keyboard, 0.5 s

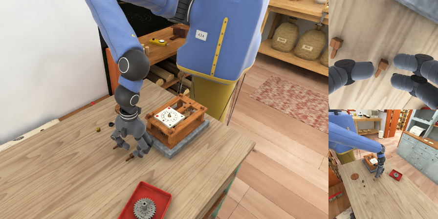R -98 653 512, 0 100 0, 93 0 -36, 23, tips 0 -23 159, 15 22 160, -15 21 160. Base. Camera 687, 2 65 76, 100 -4 0

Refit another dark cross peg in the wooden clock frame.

> f24 x11 thumb 0 5 0 index 0 -5 0 middle 0 -5 0
